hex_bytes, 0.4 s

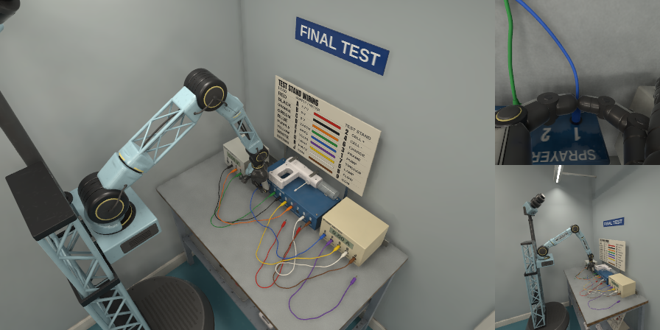R 7 1291 1172, 2 99 10, -64 -7 77, 0, tips 0 -12 159, 30 111 168, 0 9 161, -30 82 178. Camera 1326, -3 69 72, 100 4 0

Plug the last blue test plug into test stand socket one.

800800800800800800EF680075286B8007E48088008A7859800800800
